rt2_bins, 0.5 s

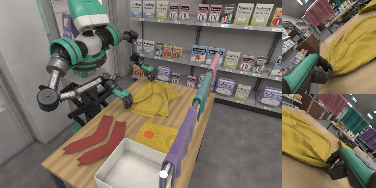R 447 -134 27, 25 0 -97, 97 0 25, 3, tips 15 39 123, 21 57 125, 5 57 125, -12 53 122, -27 54 109. L 441 218 32, 23 0 -97, -97 1 -23, 0, tips 14 -48 120, 22 -56 125, 4 -55 124, -13 -52 122, -28 -54 109. Base. Camera 919 -850 666, -39 74 -55, 89 46 -2

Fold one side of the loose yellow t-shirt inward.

0 128 128 128 128 128 128 221 128 118 131 128 134 129 128 131 129 128 134 128 128 134 128 128 128 128 128 128 128 220 127 139 131 128 121 129 128 124 129 128 124 128 128 124 128 128 128 128
